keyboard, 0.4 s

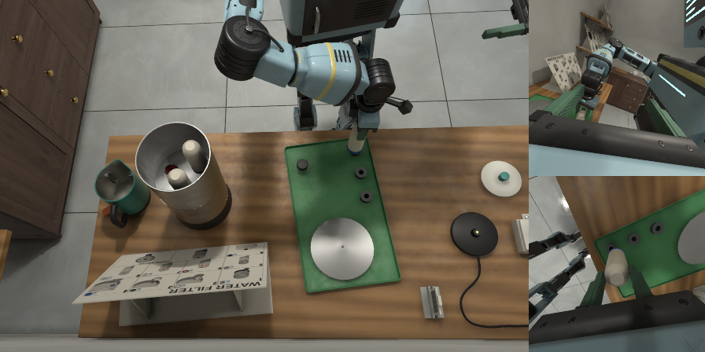R 199 977 513, -1 100 -4, -6 -5 -100, 41. L 409 679 627, -99 9 -11, -12 -12 99, 110. Base. Camera 1148, -6 93 36, 100 6 0

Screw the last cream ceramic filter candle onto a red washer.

R> a66 r81 s35 k15 q16 j7 x10
